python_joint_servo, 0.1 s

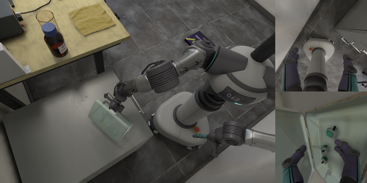R joints 111 21 -37 103 -41 52 -142, 349 -435 635, 70 -19 -69, -67 18 -72, 56, tips 0 -35 96, 8 32 97, -8 32 97. L joints 114 8 64 106 109 64 -2, 276 -8 707, 0 0 -100, 0 -100 0, 83, tips 0 50 96, 8 -49 97, -8 -49 97. Torso joints 102. Camera 516 -296 1363, -44 -8 -90, -41 91 12
right.servo_j([1.944, 0.369, -0.651, 1.792, -0.719, 0.900, -2.484])
right.gripper.move(0.056)
right.move_thumb(0.000, -0.035, 0.096)
right.move_index(0.008, 0.032, 0.097)
right.move_middle(-0.008, 0.032, 0.097)
left.servo_j([1.981, 0.131, 1.122, 1.843, 1.897, 1.111, -0.029])
left.gripper.move(0.083)
left.move_thumb(0.000, 0.050, 0.096)
left.move_index(0.008, -0.049, 0.097)
left.move_middle(-0.008, -0.049, 0.097)
torso.move(0.102)

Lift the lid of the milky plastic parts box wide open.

right.servo_j([1.947, 0.370, -0.650, 1.771, -0.740, 0.875, -2.460])
right.gripper.move(0.066)
right.move_index(0.008, 0.040, 0.097)
right.move_middle(-0.008, 0.041, 0.096)
left.servo_j([1.981, 0.130, 1.123, 1.841, 1.898, 1.112, -0.030])
